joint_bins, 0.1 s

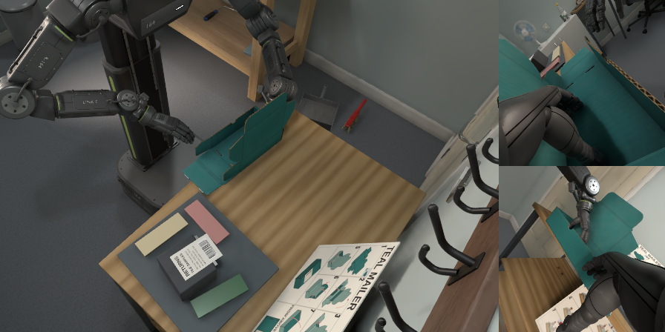R joints -17 62 -49 133 -38 -36 73, 296 -155 853, 33 14 -94, 82 46 35, 81, tips 12 -10 103, 17 89 104, 3 90 105, -10 90 102, -24 87 86. L joints 38 22 -55 79 73 -63 -54, 483 26 834, 0 -2 -100, -3 100 -2, 75, tips 12 4 104, 18 -83 106, 3 -83 106, -11 -84 102, -24 -84 88. Torso joints 799. Base. Camera 928 -659 1868, -31 47 -83, 77 64 7

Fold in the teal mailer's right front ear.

137 128 127 122 136 133 123 255 128 128 128 128 128 128 128 128 128 128 128 128 128 128 128 128 128 128 128 128 128 128 232 128 128 128 128 128 128 128 128 128 128 128 128 128 128 128 128 128 128 128
